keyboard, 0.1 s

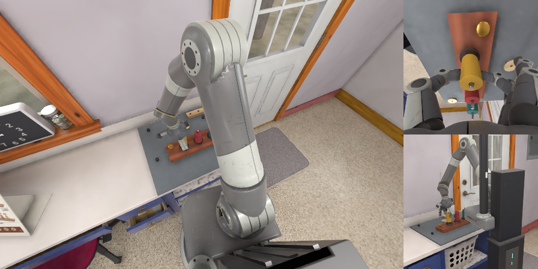R -105 758 479, 15 98 11, -36 -5 93, 36, tips 0 -31 158, 30 101 174, 0 29 160, -30 100 175. Base. Head -15 56. Camera 1661, 0 82 57, 100 0 0

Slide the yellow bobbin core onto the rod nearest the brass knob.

> d1 f5 x15 middle 0 3 2
